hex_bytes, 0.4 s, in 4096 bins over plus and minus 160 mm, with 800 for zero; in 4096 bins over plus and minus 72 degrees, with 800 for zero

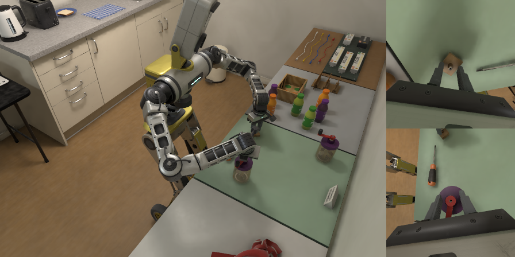R 226 921 825, 16 87 47, 94 0 -33, 42. L 339 1047 1126, 0 100 0, -88 0 -48, 32. Base. Camera 1079, 0 68 74, 100 0 0

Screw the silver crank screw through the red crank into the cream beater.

8008008008008008009F67FF7FE7F8800800800FFC800800800
